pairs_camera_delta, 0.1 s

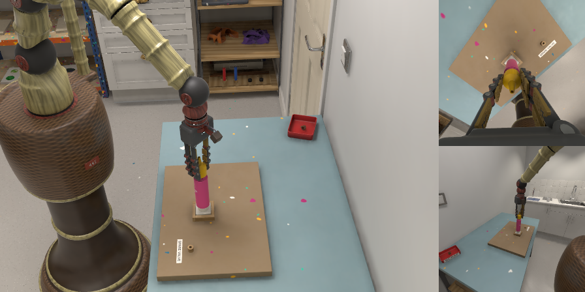R -59 66 1530, 3 76 65, -67 50 -55, 38. Base. Camera 1275, -4 -76 -65

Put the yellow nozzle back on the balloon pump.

position x=+0 y=+4 z=+4 grip=-9 | base forward=+0 left=+0 turn_left=+0.0
